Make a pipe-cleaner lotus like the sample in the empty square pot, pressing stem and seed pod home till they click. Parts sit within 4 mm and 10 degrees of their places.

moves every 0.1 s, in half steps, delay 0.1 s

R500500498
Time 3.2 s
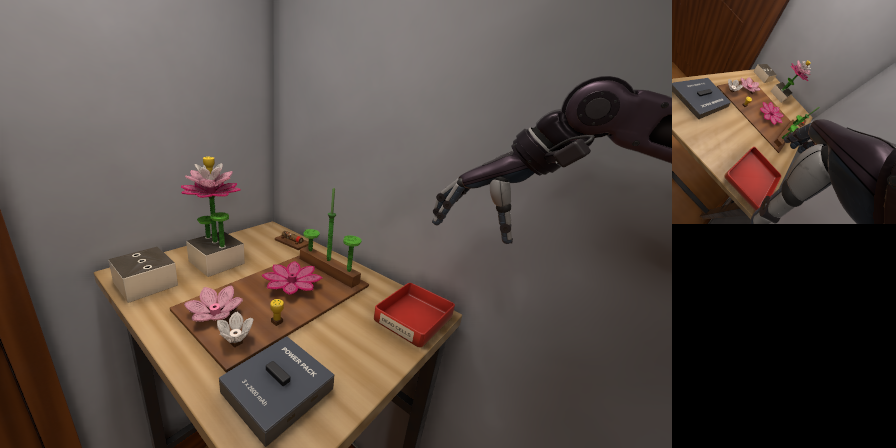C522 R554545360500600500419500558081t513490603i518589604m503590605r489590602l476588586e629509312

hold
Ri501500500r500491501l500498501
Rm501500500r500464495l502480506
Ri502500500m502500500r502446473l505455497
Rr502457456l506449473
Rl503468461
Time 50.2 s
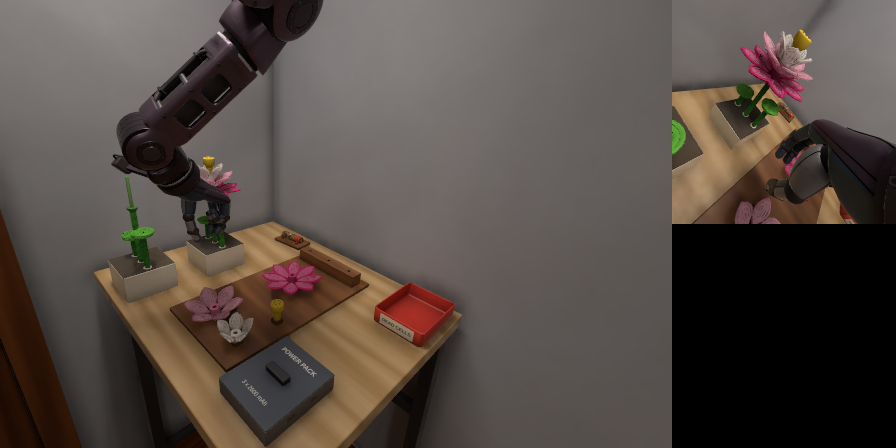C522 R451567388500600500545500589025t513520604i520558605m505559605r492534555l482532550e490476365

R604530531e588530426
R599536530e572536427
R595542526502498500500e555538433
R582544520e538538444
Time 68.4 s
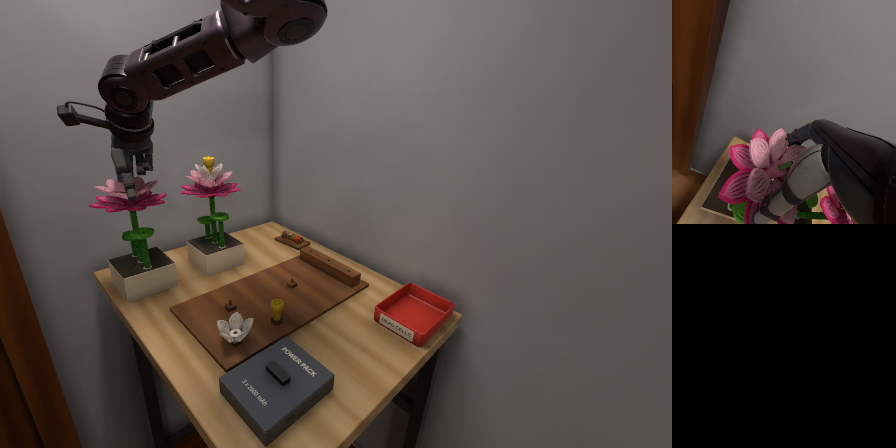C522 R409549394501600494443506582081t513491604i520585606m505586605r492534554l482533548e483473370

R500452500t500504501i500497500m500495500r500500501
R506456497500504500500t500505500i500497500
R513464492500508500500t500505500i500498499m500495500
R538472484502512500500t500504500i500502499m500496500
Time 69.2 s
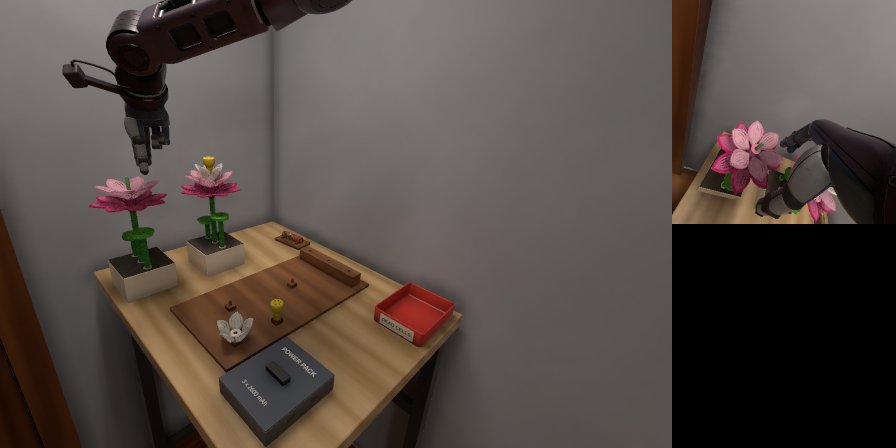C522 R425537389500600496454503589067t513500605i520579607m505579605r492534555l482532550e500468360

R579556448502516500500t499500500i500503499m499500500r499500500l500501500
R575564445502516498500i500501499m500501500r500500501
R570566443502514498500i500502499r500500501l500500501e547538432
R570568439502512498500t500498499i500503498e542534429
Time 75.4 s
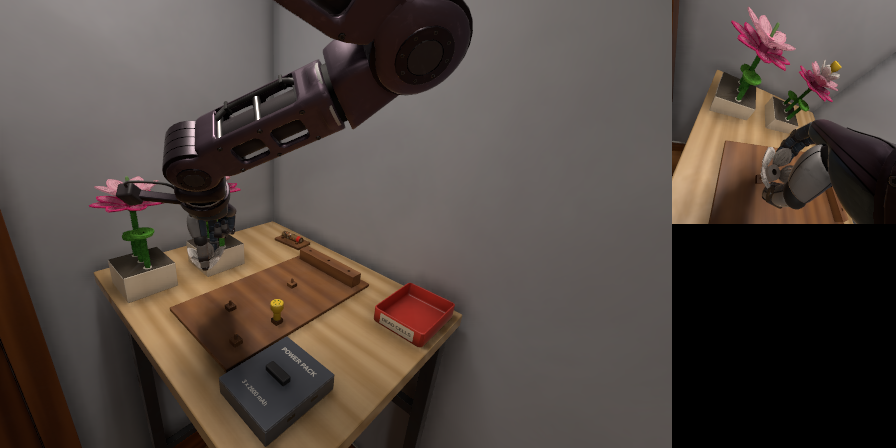C522 R450562369501600499477501597036t513512604i520561605m505560605r492535548l482535543e515486337

R431424551498494498500r499501499e465474566
R429426551498494500500e460468569
R428426549500494500500
R426430547500492498500
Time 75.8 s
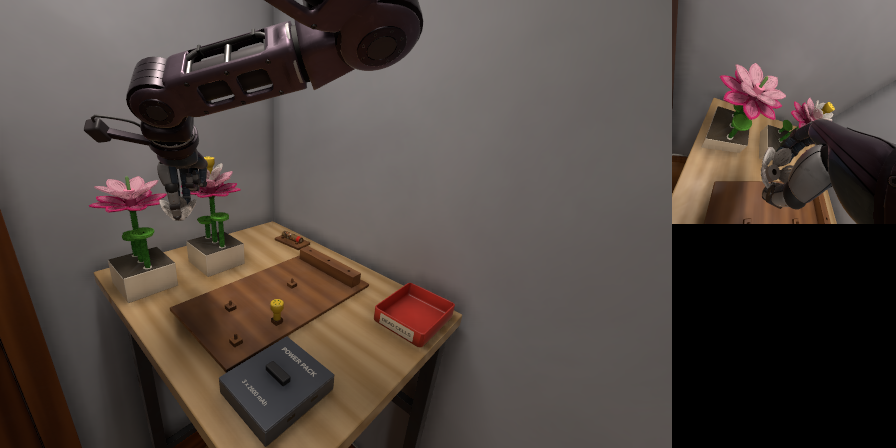C522 R436547380501600499473502596036t513512604i520561605m505560605r491535547l482535543e506480352

R420434546498490498500
R412446547498490498500e429468565
R408462548498490498500e422470562
R415480543500490500500
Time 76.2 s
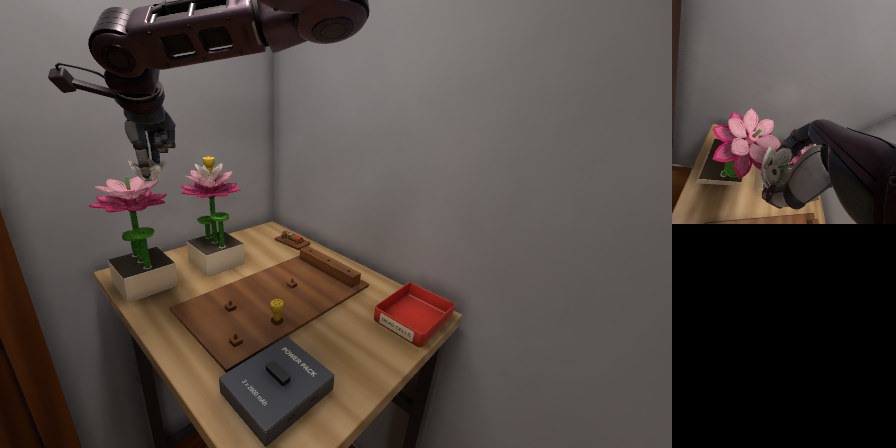C522 R419536390503600497466504594036t513512604i520561605m505560605r491535547l482535543e491474365

R432496532500488500500t500512499m500495499r500501500
R457506521500490500500t501513498i499493499m500494498
R477510509498492500500t501515498i499492499m500493498
R490508501500494500500t501513498i500493499m500494498
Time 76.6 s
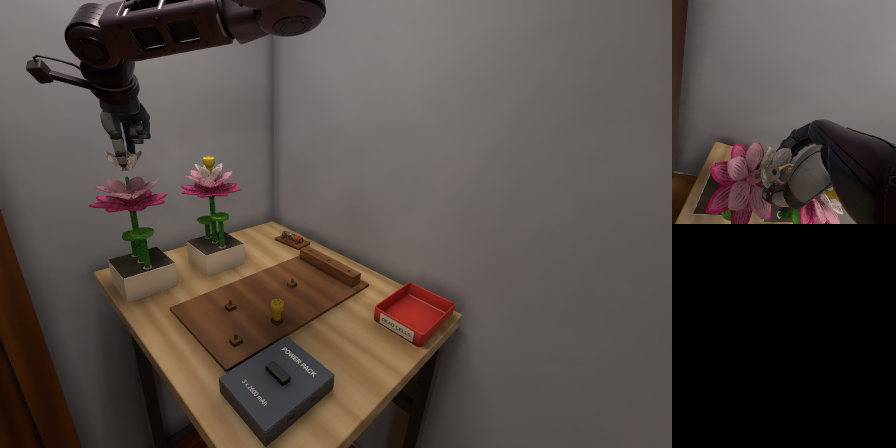C522 R409536395504600496459505591035t513512604i520560605m505560605r491536547l482535543e483474370

R496506499t500511499i500494499m500495499
hold
hold
hold
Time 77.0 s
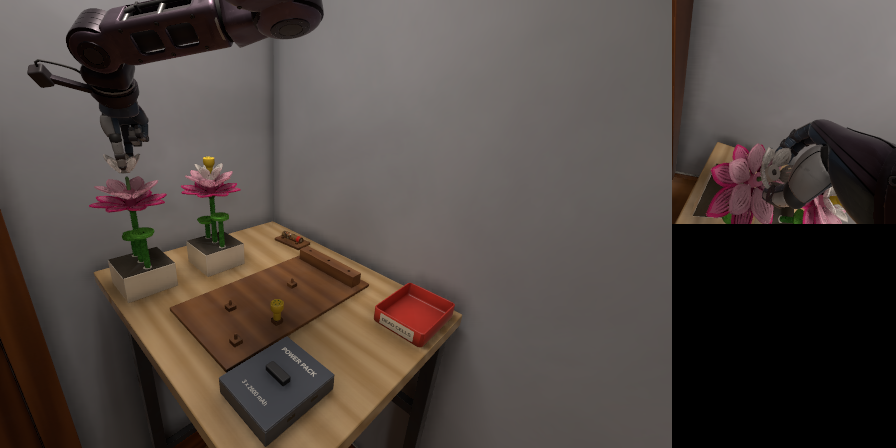C522 R409537395504600496458505591036t512512605i520560605m506560605r491536547l482535543e483474370

hold
hold
R497498496
hold
hold
R498500498
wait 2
R498500498502500502500
R500500498505500503500
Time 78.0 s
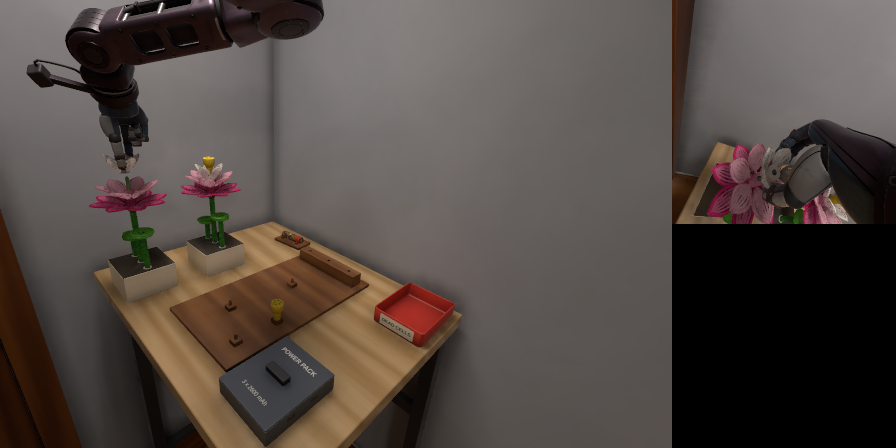C522 R409537395503600497458505591036t512512605i520560605m506560605r491536547l482535543e483475370

R500500498505500505500
R500498498505500505500
hold
hold
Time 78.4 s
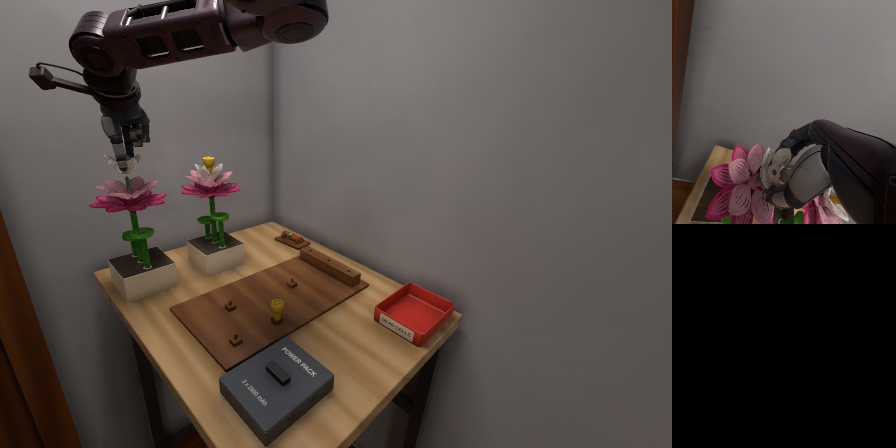C522 R409537395500600500458500591036t512512605i520560605m506560605r491536547l482535543e485476369

hold
R496506499
R496512499
R496518499
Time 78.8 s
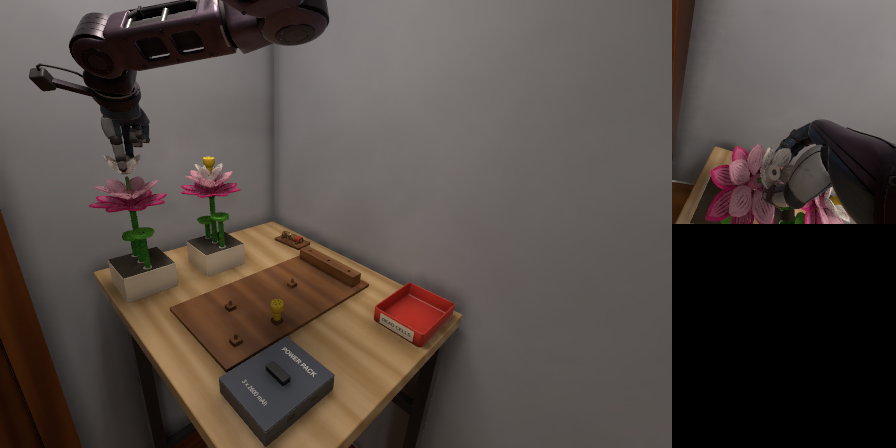C522 R409538395500600500458500591036t512512605i520560605m506560605r491536547l482535543e484477369

R498522498
R498524498502500500500
R498524498
R498522498e498510498
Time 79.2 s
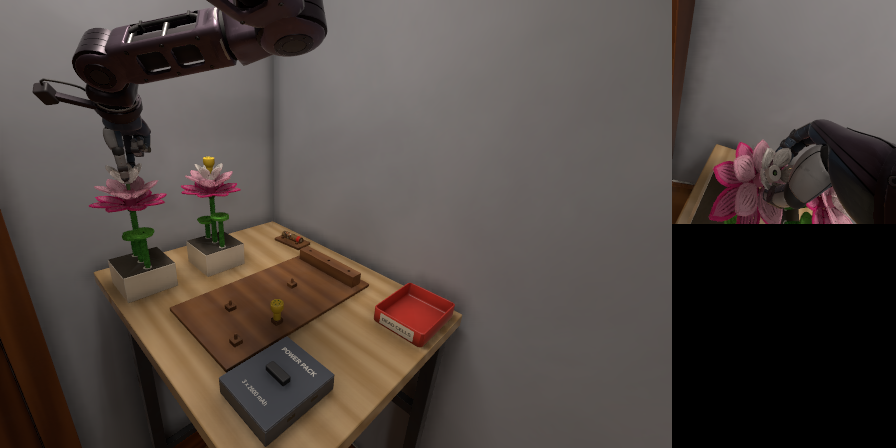C522 R409543395500600500458500591035t512512605i520560605m506559605r491536547l482535543e484480368

R498518498e498508498
R496510499500502502500e500506498
R498504498
R498502498t503512499
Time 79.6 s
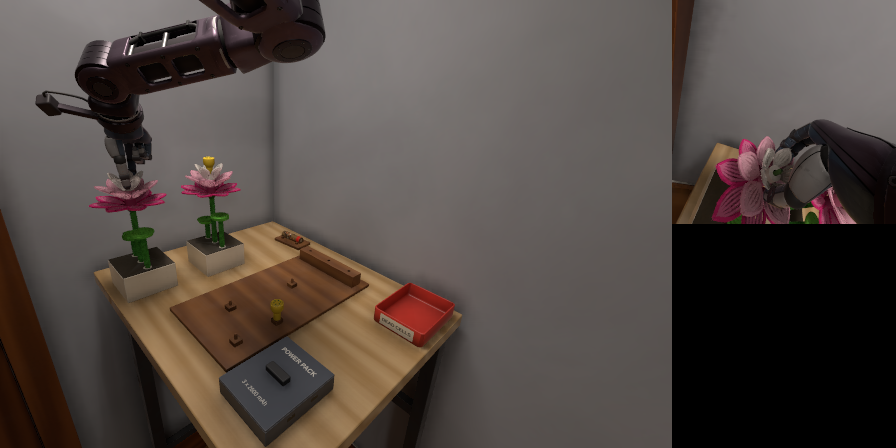C522 R409545395499600500459499591035t511512604i520560605m506559605r491536547l482535543e484481368

Rt504514498i499494499
Rt504515498m499494498
Rt502508499i499497499m500497499
Rt499500500i501500500m501500500
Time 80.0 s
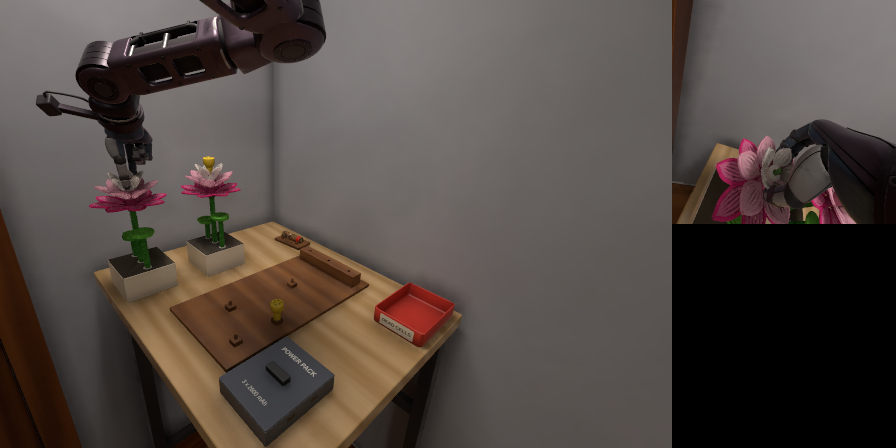C522 R409545395499600500459499591035t512512604i520560605m505559605r491536547l482535543e484481368

Rt499497500i500502500m501503500
Rt500496500i500504500m500504500
Rt501490500i500513500m500513500r500500501l500500501
Rt501489500i500513500m500513500r500497503l501498502
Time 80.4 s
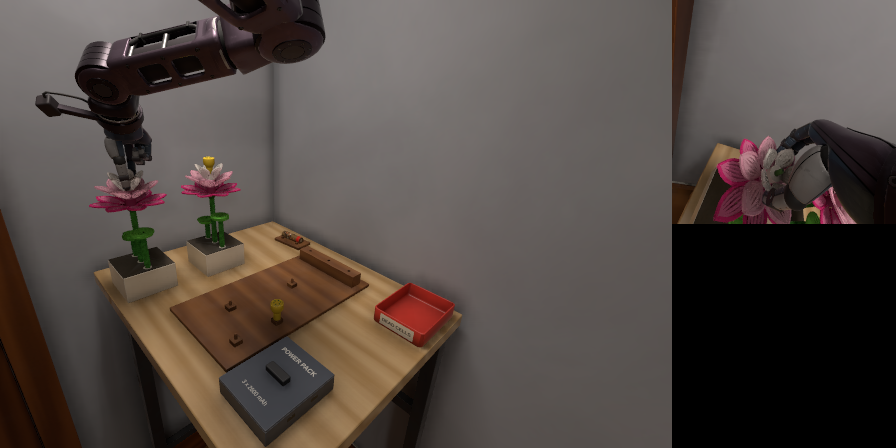C522 R408546395499600500459499591046t511507604i520565605m506565605r491536547l482535543e483481368

Rt501493500m500510500r500498505l500498504
Rt501499500r500499503l500499503
R498494498t501501500m499505501r500500502l500500502
R498484498t501502500m499505501r500500502l500500503
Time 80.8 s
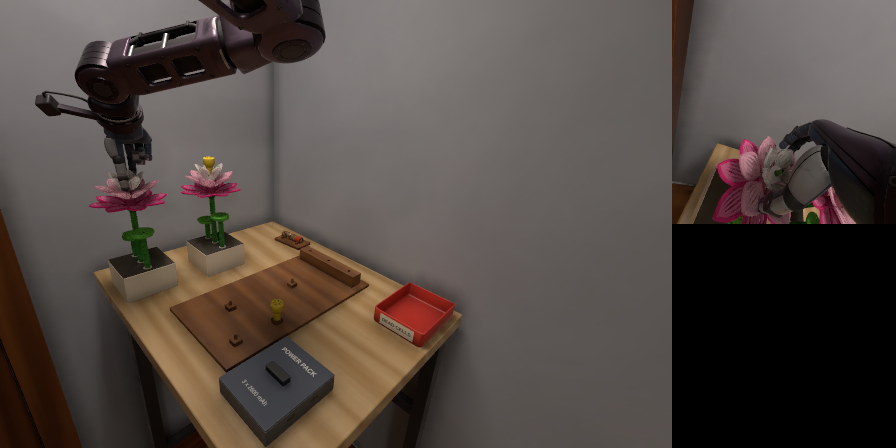C522 R408545395499600500459499591060t512502605i520574605m506574605r491534551l482533547e483481368

R500470498m499502500l500500502
R504458497m500499500r500500502
R521456493t500511500i500488500m500488500r500500503l501500502
R546460485t500512500
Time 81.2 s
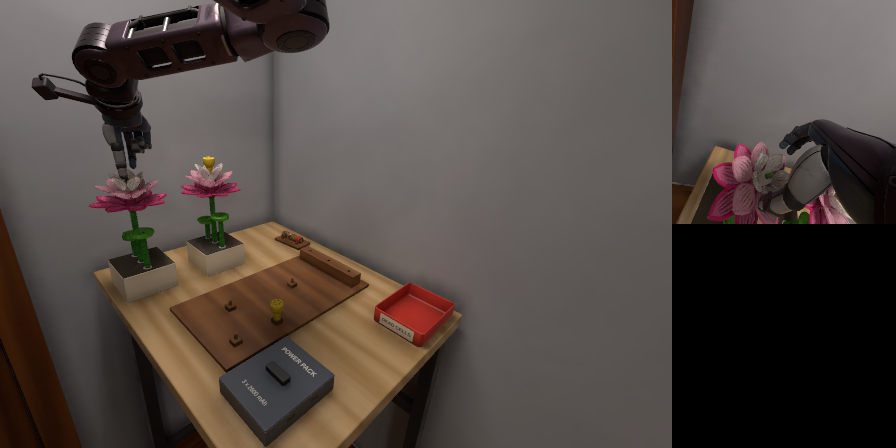C522 R410538395499600501459499591055t513505605i520572605m505573606r491534554l482533549e486477368

R571476477t500511500i500494500m500490500e565470464
R587498471500498498500t500504499i499499499m500498499
R594518464t500502500i500498500m500498500
R593534462t500502500i500497500m500498500
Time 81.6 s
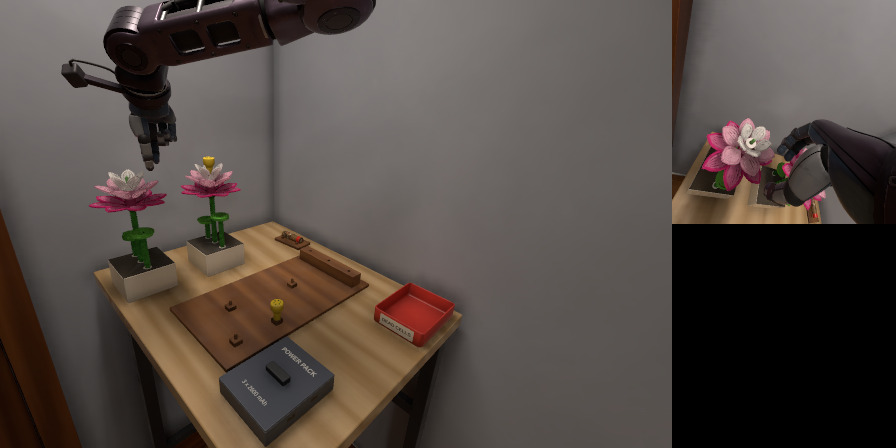C522 R428536389500600501458499591036t513515604i520564605m505564605r491534556l482533550e502473357

R590544463t500507499i500495500m500495499r500500498l500500498
R586550463t500503500i500499500m500498500r500500499l500500499
R584554463t500499500i500501500m500501500r500500501l500499500e553510421
R582558464r500500501l500500501e546506425
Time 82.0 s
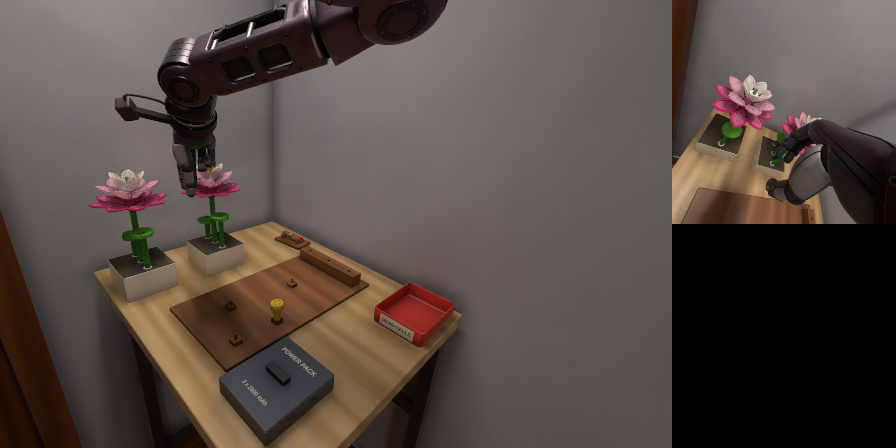C522 R446546382500600501458499591030t513519604i520562605m505561605r492534555l482533549e515476341

R582560466e538504428
R580562468
R578566468t500499500
R576568469
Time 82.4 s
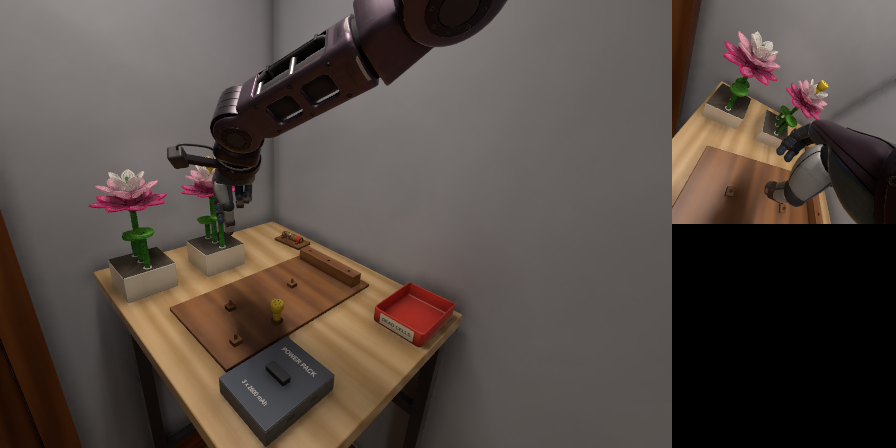C522 R463560375500600501458499591034t513516604i520563605m505563605r492534555l482533550e522478327

R575570471
R569570474
R557566477
R542560482
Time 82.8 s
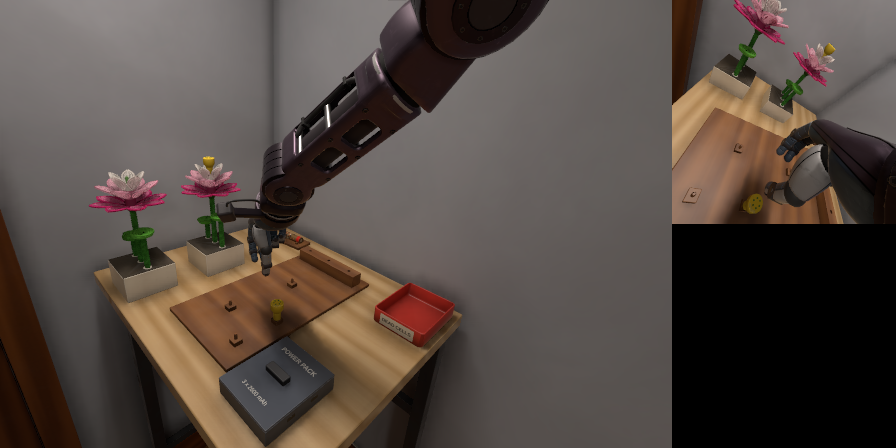C522 R478574369500600500458500591034t512516604i520563605m505563605r492534555l482533550e523481320

R523546491
R510530497
R502516500
R498508500
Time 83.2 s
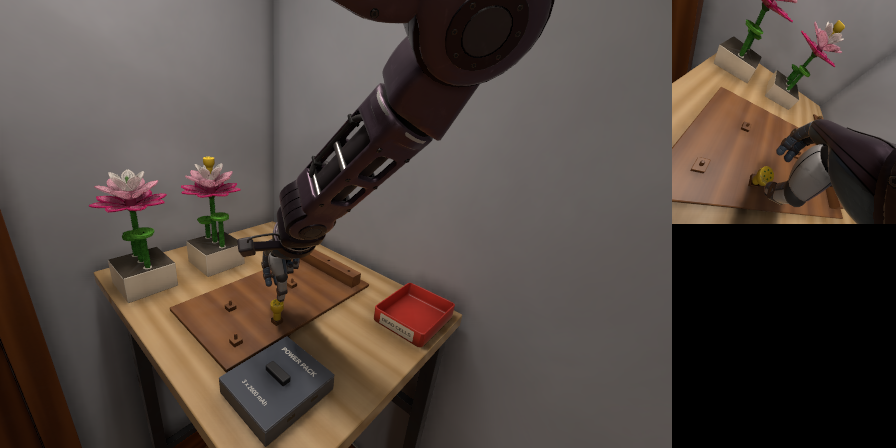C522 R481581368500600500458500591034t512516604i520563605m505563605r492534555l482533550e522486319

hold
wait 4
R498498502
hold
hold
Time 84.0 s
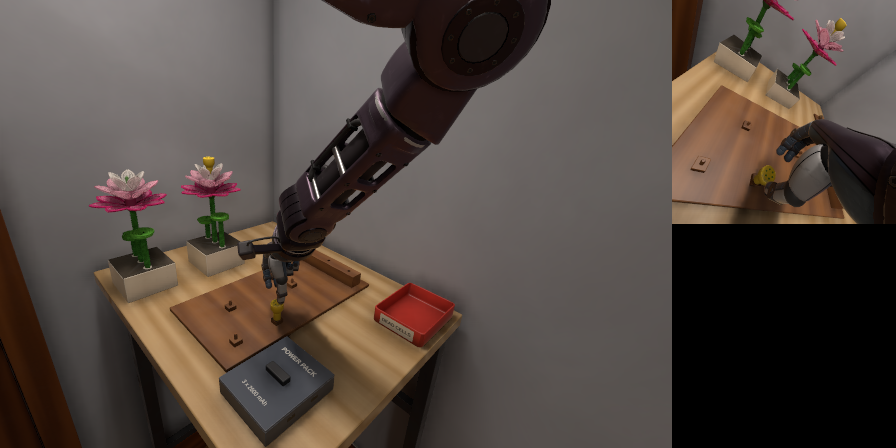C522 R481582368500600500458500591034t512516604i520563605m505563605r492534555l482533550e522486319

hold
R498508502
R501518504
R501528504
R500530502t500505500i500496500m500495500
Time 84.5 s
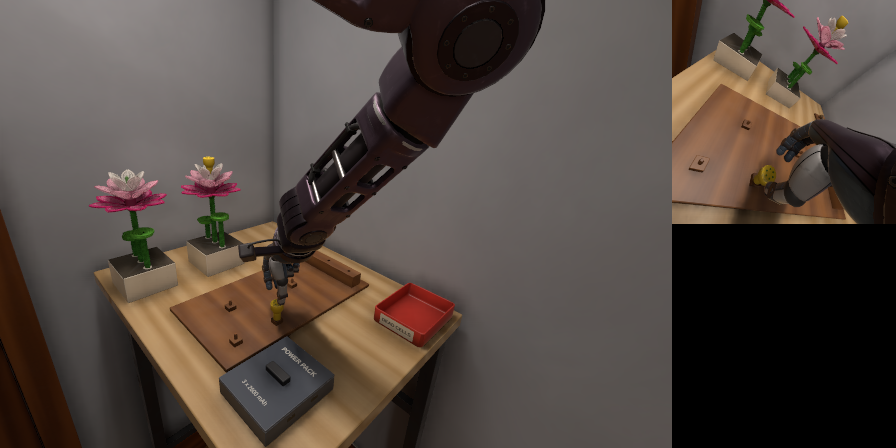C522 R482584369500600500458500591034t512516604i520563605m505563605r492534555l482533550e521489319

R498526500
R498518498i500496500m500495500
R498510500t500504500i500496500m500495500
Ri500496500m500495500
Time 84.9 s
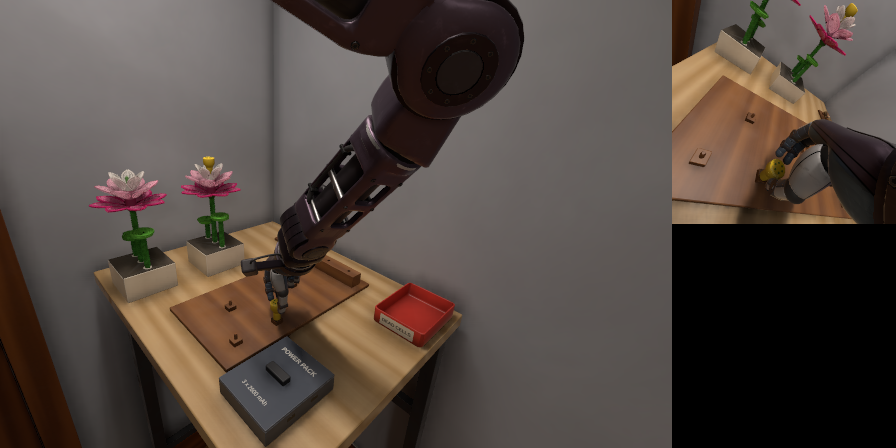C522 R482589369500600500458500591025t513521604i520558605m505558605r492534555l482533550e520492320

Rt500504500i500496500m500495500
Rt500504500i500496500m500495500
Rt500499500i500499500m500495500
Rt500501500m500499500
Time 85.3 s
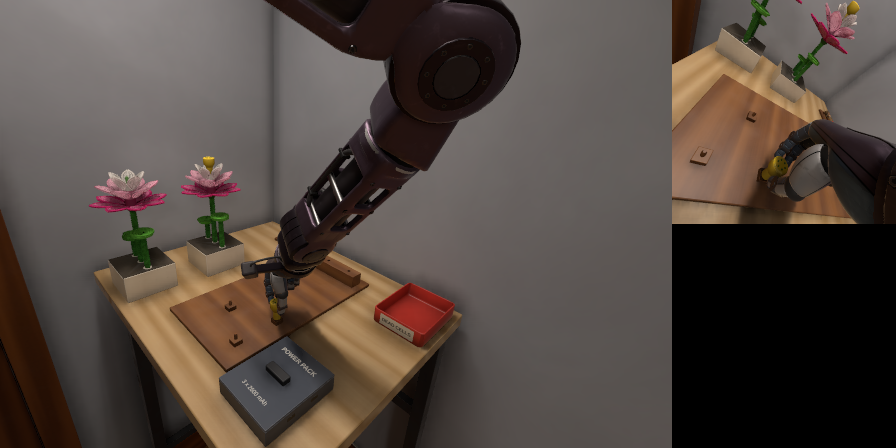C522 R482590369500600500458500591018t513523605i520555605m505552606r492534555l482533550e520492320

Rt501506499i499498500m500499499
R498498500t501512497i499495499m500498498r500500498l500500498
R498490500t501510497l501500498
R498480500i499494498m500495498r500500497e505480509
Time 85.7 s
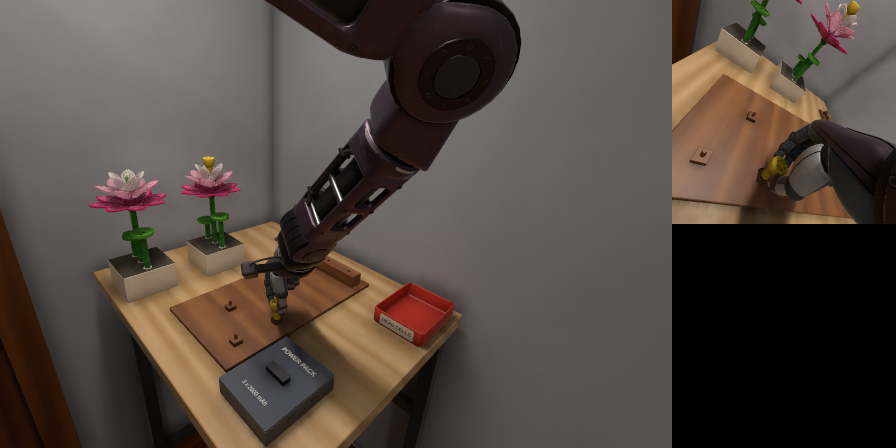C522 R482589369500600500458500591016t513524604i520555606m505552605r492534554l482533549e520492319

R498468500t500509498l501501498e509470507
R498460500498500500500r500500498e512468498
R498466498r500500498l500500498e511472494
R498474498t501511497r500500498l500500498
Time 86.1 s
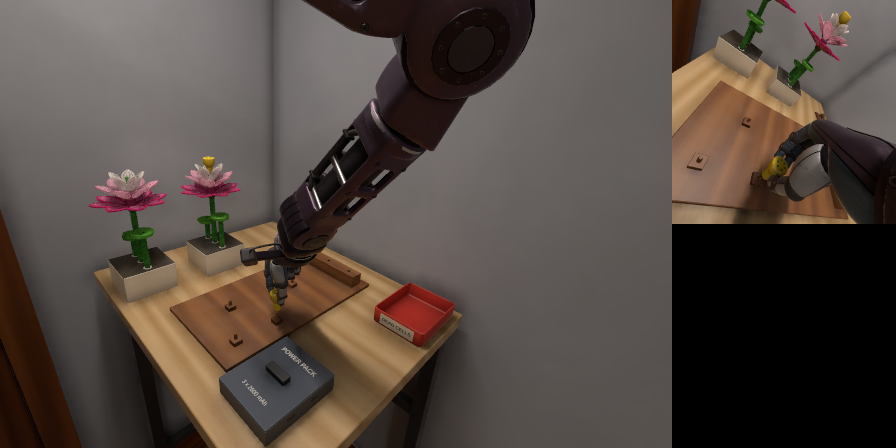C522 R482583369500600500458500591016t512524604i520554605m505551605r492534552l482534547e522486320

Rr500500498
R498496500r500500498l500500498
Rr500501498
Rt501511497i499494499r500501498l500501498
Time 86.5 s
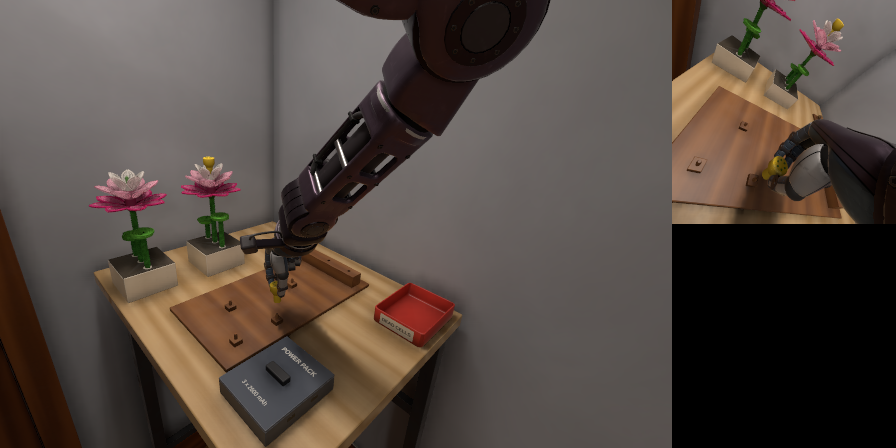C522 R482581369500600500458500591016t512524604i520554605m505551605r492534549l482534544e523484320

hold
R494496503i499493498r500501499
R486488504t501512497
R471476510r500501499
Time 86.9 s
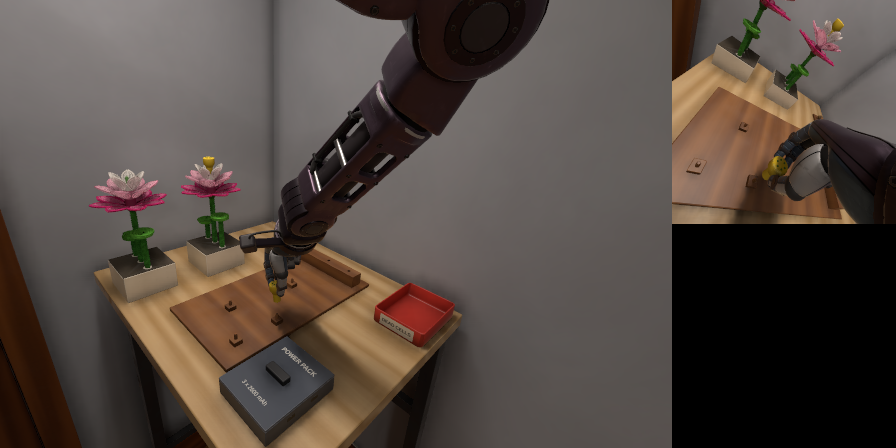C522 R481580369500600500458500591016t512524604i520554605m505551605r492535548l482535543e523484320

R454462515502500500500
R438450521m500495498
R429440523
R421434526
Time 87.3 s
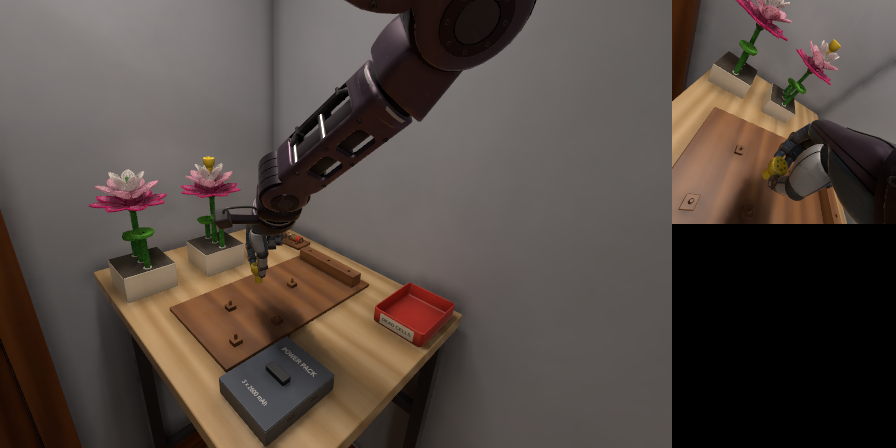C522 R470570373500600501458499591016t512524604i520554605m505551605r492536547l482535543e522481325

R419434528500498502500e485482549
R419434528
R421434528
R419434526
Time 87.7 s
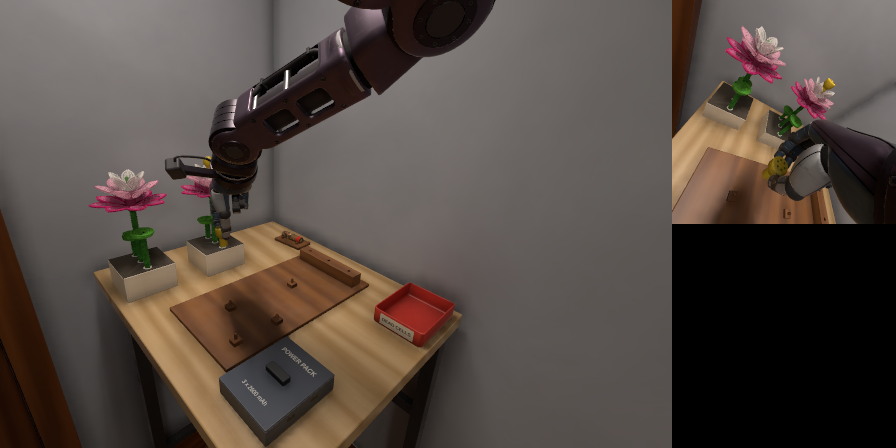C522 R453556379499600501458499591016t512524604i520554605m505551605r492536547l482535543e518478336

R419434526
R417434526502500502500
R419436526e455478565
R417436526502498502500
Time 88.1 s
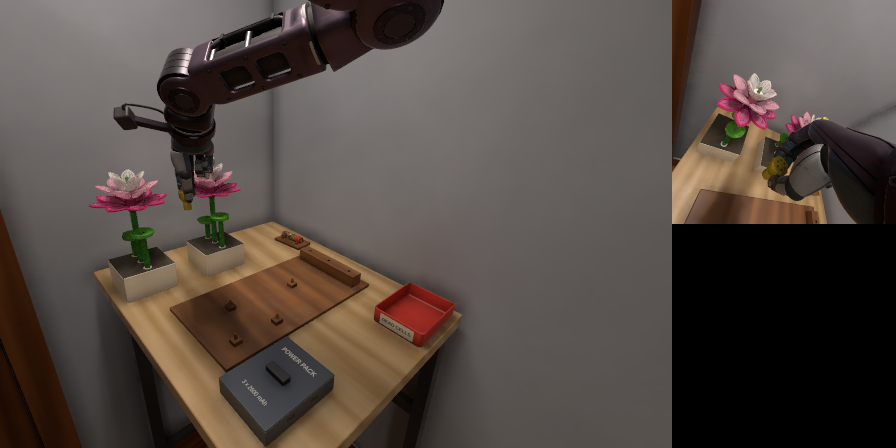C522 R437543385498600502458498591016t512524604i520554605m505551605r492536547l482535543e509476349

R417438528
R415444527502498502500
R415452527505498503500
R423472525e438494546
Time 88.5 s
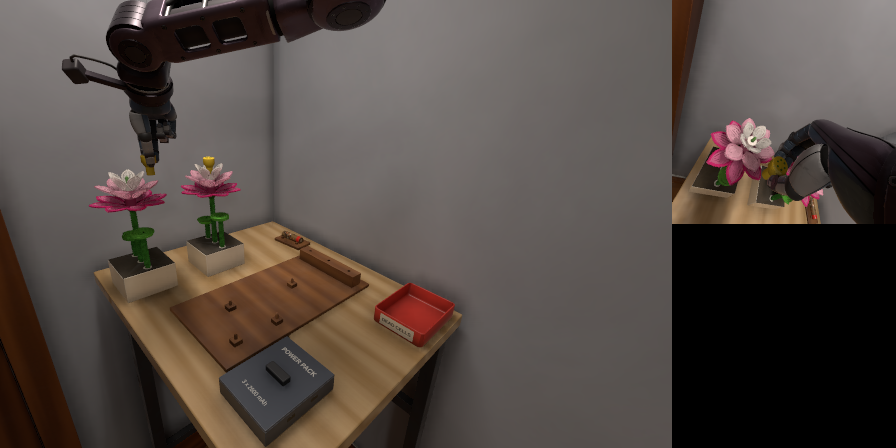C522 R420531391497600503456496590016t512524604i520554605m505551605r492536547l482535543e497471362

R434496522505500503500e445504536
R453512513
R477518505502498502500
R492512501
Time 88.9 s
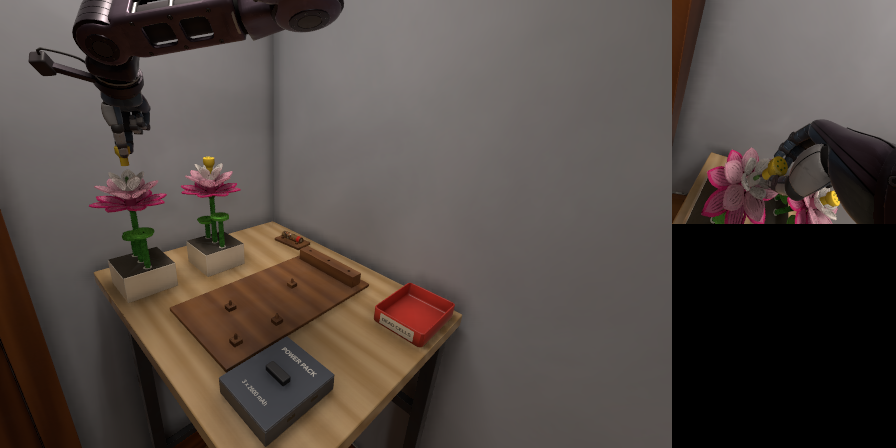C522 R410532394496600505456494590016t512524604i520554605m505551605r492536547l482535543e488473367

R498508498
hold
hold
Rt502513496m500496499
hold
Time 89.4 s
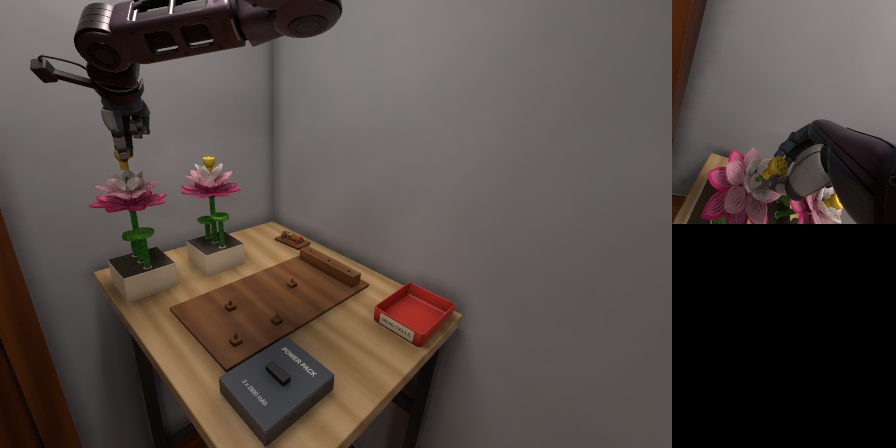C522 R410533394495600505456493589016t512524604i520554605m505551605r492536547l482535543e488474367

hold
hold
hold
R497500496
hold
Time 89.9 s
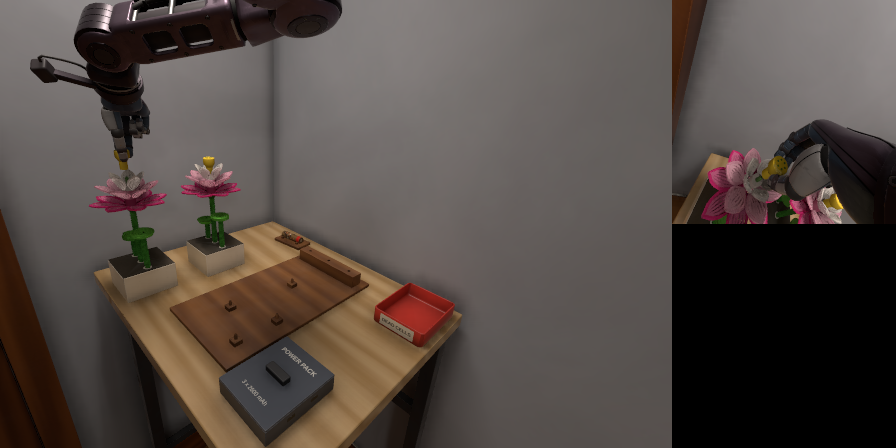C522 R410533394495600505456493589016t513525604i520554605m505551605r492536547l482535543e488474367

hold
hold
R498506498
R499510496
R499512496
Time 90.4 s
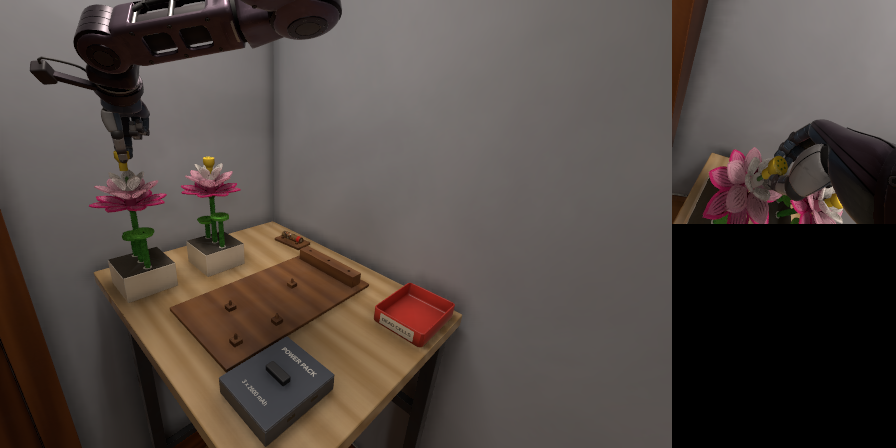C522 R410535394495600505455493589016t513525604i520554605m505551605r492536547l482535543e488475367

R498512498
R498516498
R498516498
R498514498502502500500
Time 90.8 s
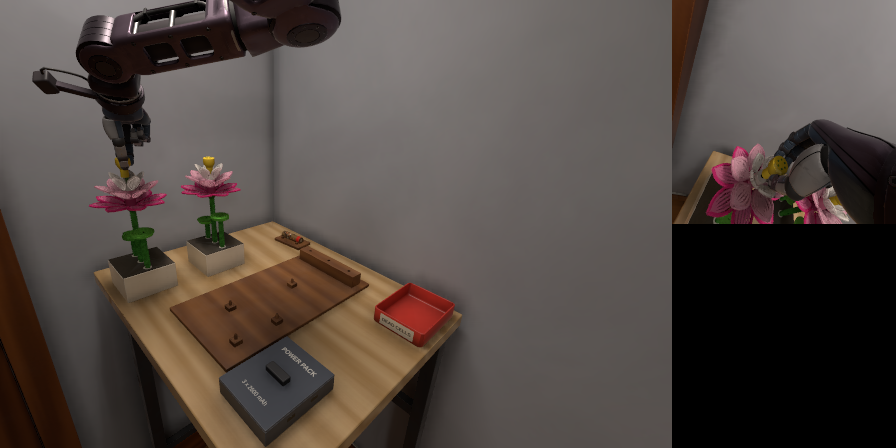C522 R410537394495600506455493589015t513525604i520554605m505551605r492536547l482535543e488477367

R500518498
hold
hold
R496504501m500497498
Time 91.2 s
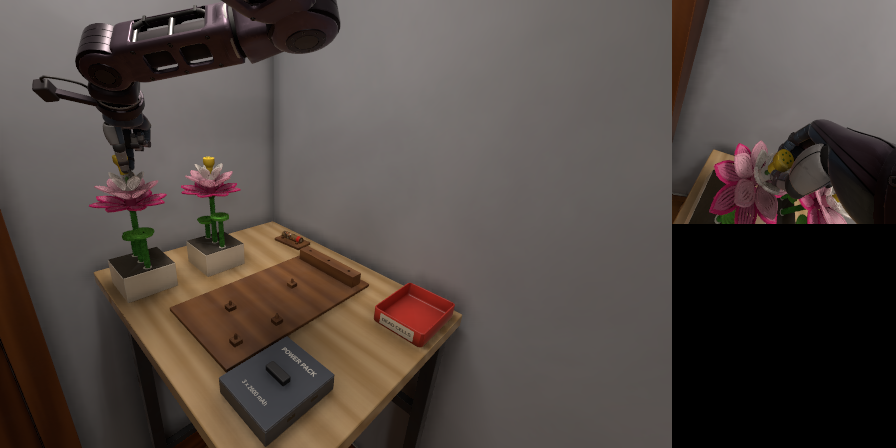C522 R410540394495600506456492590006t513531602i519552605m505547604r492536547l482535543e488479366

Rt501505499i500495499
Rm500498499
hold
Rt501506498i499494498m500499500
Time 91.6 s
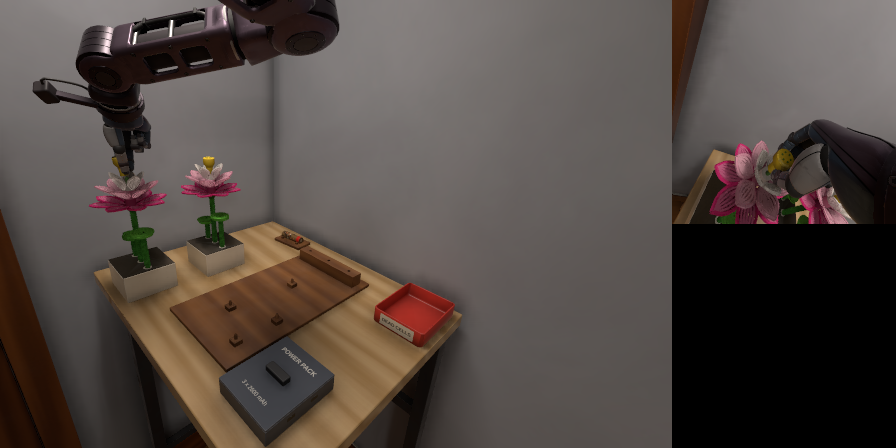C522 R410540393495600506456492590004t513531603i520552605m505545603r492536547l482535543e488479366

R500498500498500502500i498493498m500499500
R500498502499500504500
R502498502497500507500t502506498
R502498502495500509500
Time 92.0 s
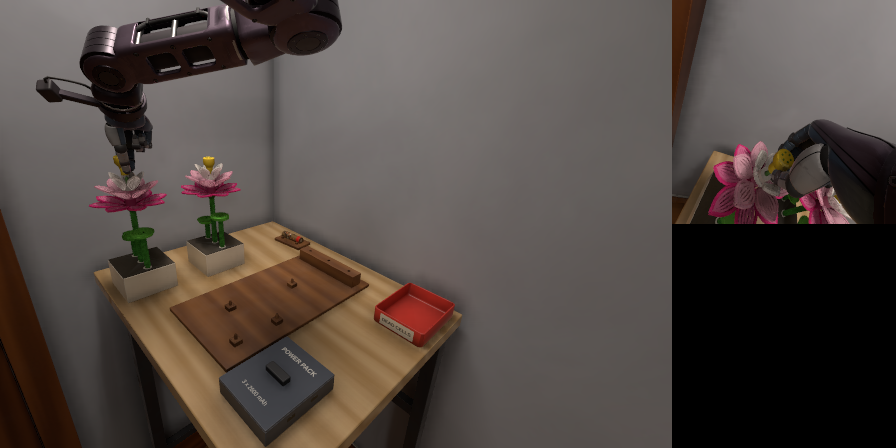C522 R410539394493600505456492590004t512531603i519551605m505544603r492536547l482535543e489479366

R502498502495500507500m500499500
R500500500497500505500
R498500500
hold
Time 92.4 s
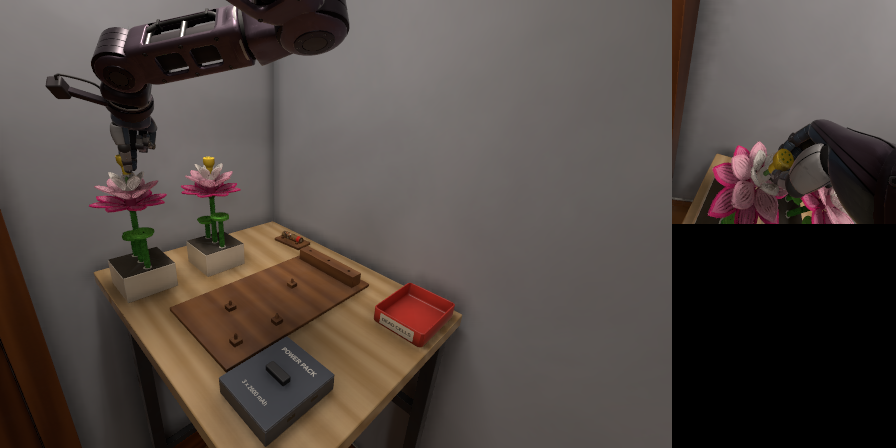C522 R411539394489599502457493590003t512532603i519551605m505543603r492536547l482535543e491479365

hold
hold
R497504496
R497508496
R497510496t503505499m500501501
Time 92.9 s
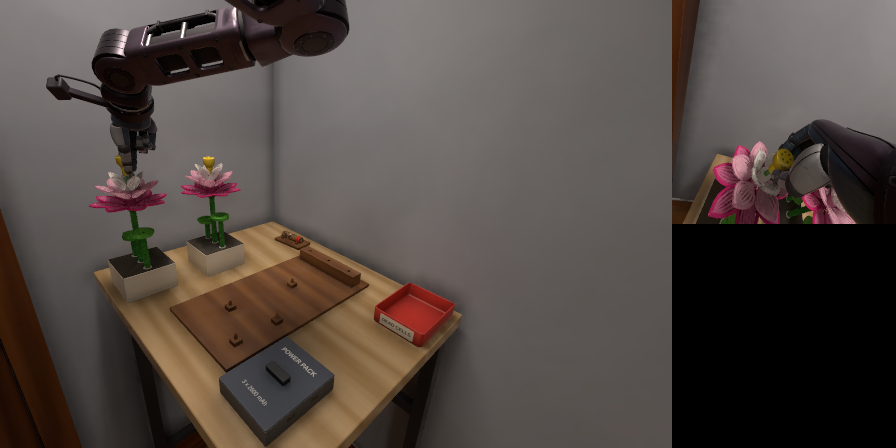C522 R410540394489599502457493590003t512532603i519551605m505543603r492536547l482535543e491479365

R498510498t502501501i500495499m500502502
R498512498t502500500i500496499m500503501r500500501l500500501e498498502
R498512498r500500502e498498502
Rt501502499m500501500l500499502e500502500
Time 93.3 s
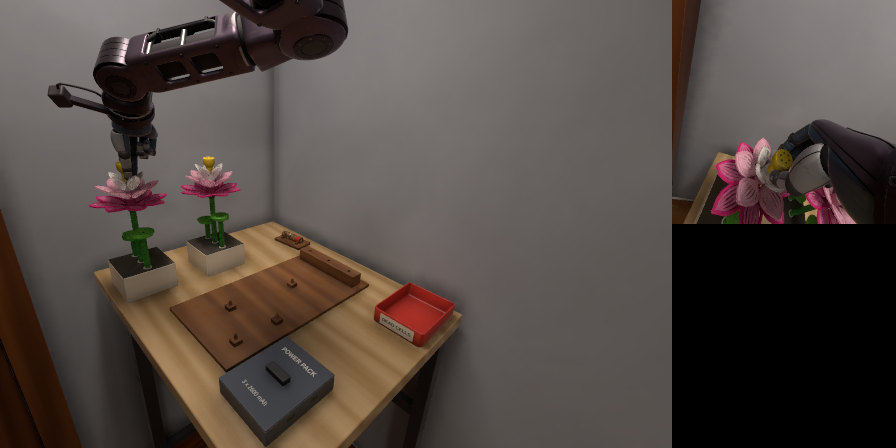C522 R410542394489599502457493590006t513529604i520551605m505546604r492536548l482535544e490480365

Rt501504499i499496499m500499500
hold
hold
Rt501502500i500498499
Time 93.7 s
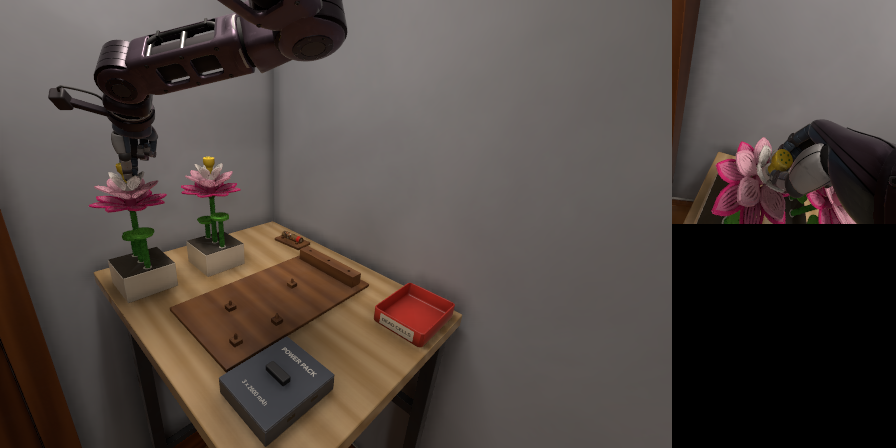C522 R410543394489599502457493590005t513530603i520551605m505545604r492536549l482534545e490480365

R498498498t500499500i500499500m500501500
R498496498t500497500i500502500m500503500
R496494499t500495500i500504500m500506500
R496494499500500498500t500489501i500511500m500514501r500500501l500500501
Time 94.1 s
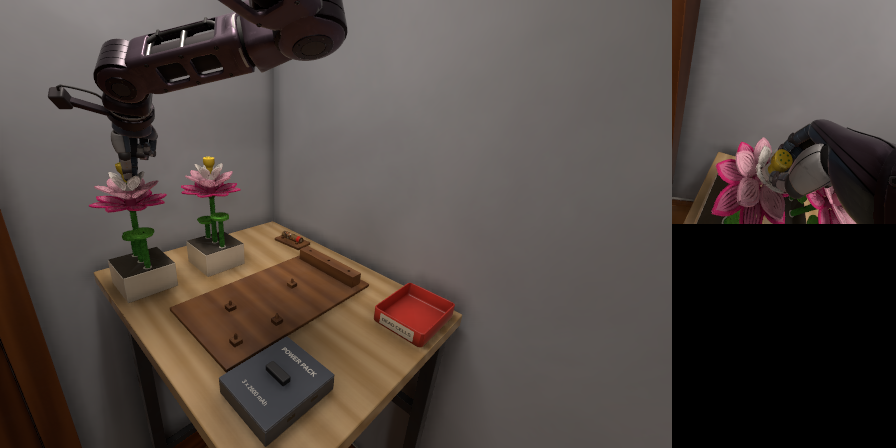C522 R410542394489599502457493590010t513527604i520553605m505548604r492536549l482534545e490480365

R496494499499500496500m500513501r500499504
R496492499499500492500i500506500m500510501l500500501
R496492499499500490500t499493500i500504500r500500503l500500501
R494490501497500490500t499495500r500500502l500500501
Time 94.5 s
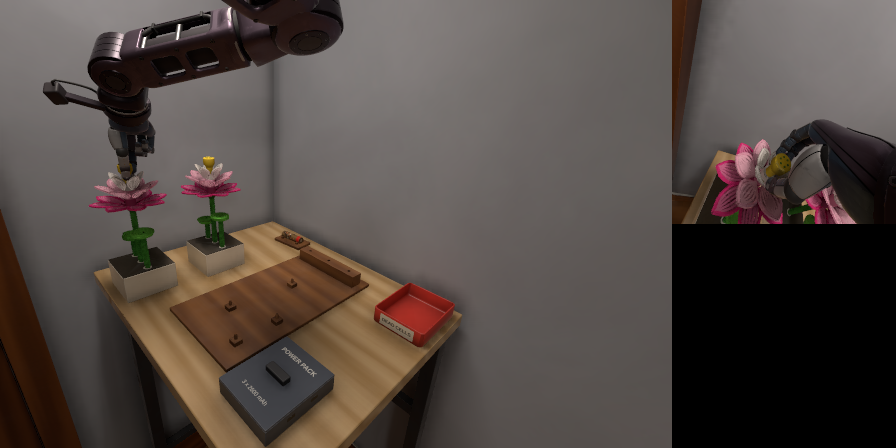C522 R410541394493600501456496590031t513518604i520562605m505561605r492535553l481534546e488478366

R494490499497500490500t499498500m500501500l500500501
R494490499499500490500l500500501
R496494499r500499501l501500501
R496496499499500496500r500499501l501499503
